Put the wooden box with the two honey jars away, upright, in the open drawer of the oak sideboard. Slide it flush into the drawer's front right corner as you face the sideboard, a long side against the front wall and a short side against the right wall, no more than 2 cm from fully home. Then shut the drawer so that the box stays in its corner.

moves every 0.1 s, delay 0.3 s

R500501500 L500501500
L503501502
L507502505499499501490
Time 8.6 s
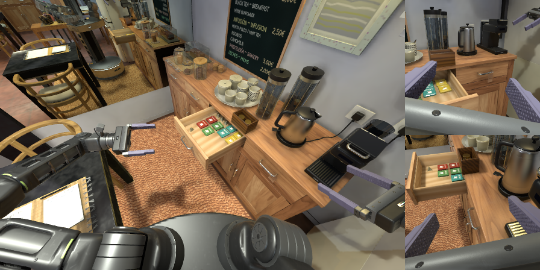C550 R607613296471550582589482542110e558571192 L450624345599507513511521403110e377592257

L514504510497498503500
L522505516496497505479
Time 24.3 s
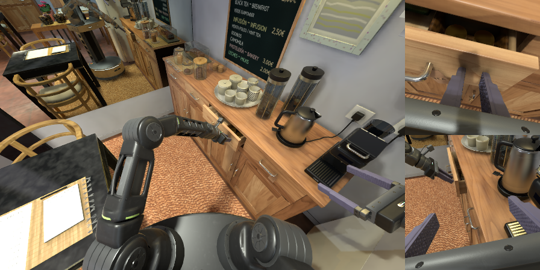C550 R607613296472550582589482542110e557571192 L545684393558572537554500416024e459585318

L510500507
L504500504
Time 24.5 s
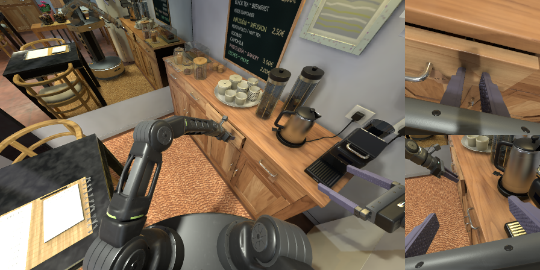C550 R607613296472550582589482542110e557571192 L550684397558572537554500416025e465588318

L501500501
hold
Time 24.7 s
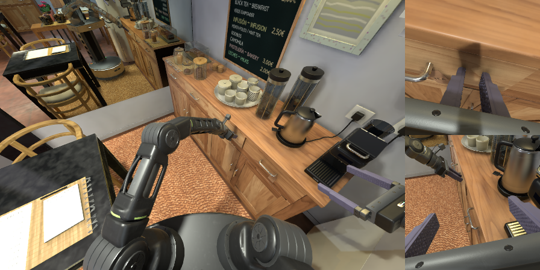C550 R607613296472550582589482542110e557571192 L554684399558572538554500416025e469591318

hold
L496497498
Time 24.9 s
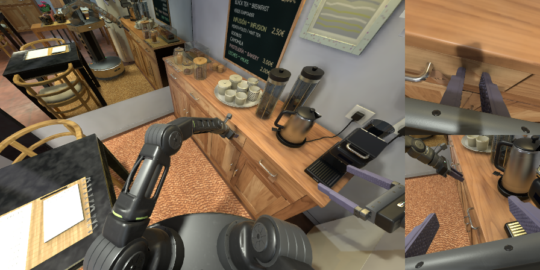C550 R607613296471550582589482542110e557571192 L555684400558572538554500416025e471592318

L491494495
L482490489
L475484484
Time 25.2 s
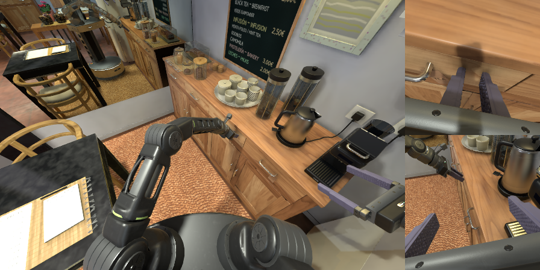C550 R607613296471550582589482542110e558571192 L556684400558572538554500416024e471592318

L472481482
L473483483
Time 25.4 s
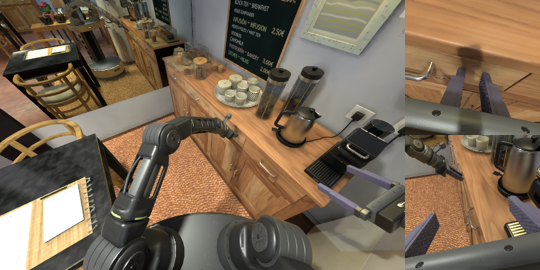C550 R606613296471550582589482542110e557571192 L554682399558572538554501416024e469589317

L480488487
L487493492
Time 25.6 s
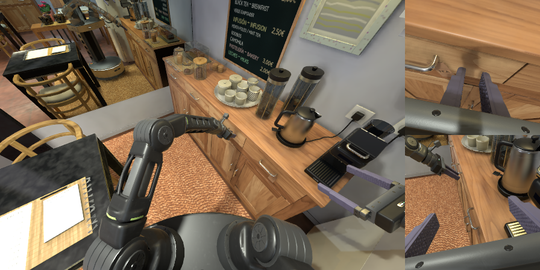C550 R606613296471550582589482542110e557571192 L549679396558572538554501416024e463584316

L495497495
hold
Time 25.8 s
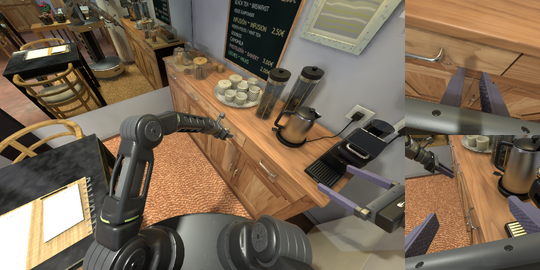C550 R606613296471550582589482542110e558571192 L543674392558571539554501416024e457578314

hold
L499501500
